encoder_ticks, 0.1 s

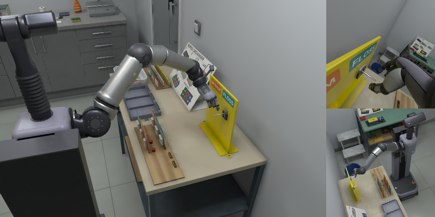R joints 154 37 -58 77 136 63 -37, 184 -677 1076, 2 -39 -92, -100 -4 0, 25, tips 12 13 104, 13 65 105, 5 37 59, -8 34 53. Torso joints 809. Base. Camera -706 -210 1744, 80 -20 -57, -26 -97 -1
3804,2473,1390,2926,3599,2764,1623,25,12,13,104,13,65,105,5,37,59,-8,34,53,809,0,0,2048

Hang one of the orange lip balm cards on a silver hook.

3747,2360,1404,3088,3575,2653,1803,25,12,13,104,13,66,105,5,37,62,-8,34,55,809,0,0,2048
